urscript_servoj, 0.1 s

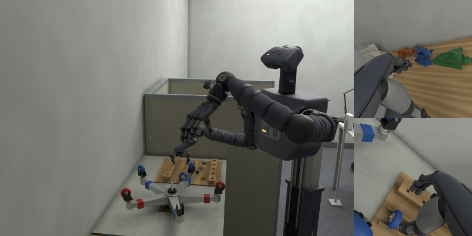R joints -31 22 51 109 39 -64 -2, 272 -591 879, 0 0 -100, 84 -54 0, 63, tips 14 7 124, 24 86 125, 7 86 125, -10 40 66, -21 39 59. L joints 103 32 -73 103 71 -98 66, 545 96 1280, 0 0 -100, -100 0 0, 96, tips 15 12 123, 21 -106 124, 4 -106 125, -13 -107 122, -28 -104 102. Torso joints 791. Base. Camera 1134 1150 1672, -42 -87 -26, -90 43 0
servoj([-0.5325, 0.3917, 0.8871, 1.9063, 0.6835, -1.1254, -0.0307]) # right
rq_move(87) # right
set_thumb([0.014, 0.007, 0.124]) # right
set_index([0.024, 0.086, 0.125]) # right
set_middle([0.007, 0.086, 0.125]) # right
set_ring([-0.010, 0.040, 0.066]) # right
set_little([-0.021, 0.039, 0.059]) # right
servoj([1.7954, 0.5634, -1.2714, 1.7977, 1.2395, -1.7083, 1.1582]) # left
rq_move(0) # left
set_thumb([0.015, 0.012, 0.123]) # left
set_index([0.021, -0.106, 0.124]) # left
set_middle([0.004, -0.106, 0.125]) # left
set_ring([-0.013, -0.107, 0.122]) # left
set_little([-0.028, -0.104, 0.102]) # left
set_torso([0.791])
set_base([0.000, 0.000, 0.0000])

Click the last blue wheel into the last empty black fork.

servoj([-0.5404, 0.3399, 0.8730, 1.8420, 0.6609, -1.0372, -0.0644]) # right
rq_move(86) # right
set_thumb([0.015, 0.008, 0.124]) # right
set_ring([-0.010, 0.040, 0.065]) # right
servoj([1.7951, 0.5627, -1.2721, 1.7966, 1.2384, -1.7074, 1.1577]) # left
set_base([0.000, 0.000, 0.0004])
